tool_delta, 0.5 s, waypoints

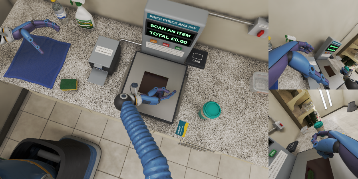R 142 960 315, 54 33 77, 80 7 -59, 0, tips 35 90 107, 30 118 142, 6 31 67, -9 29 61. L -383 760 465, 89 29 -36, -37 -2 -93, 116, tips 15 27 139, 23 -111 142, 6 -111 142, -11 -111 137. Camera 1124, 0 96 29, 100 0 0

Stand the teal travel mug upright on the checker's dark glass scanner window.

R466692484450481499500t500500500i500500500m500500500r500500500 L500500500500500500500
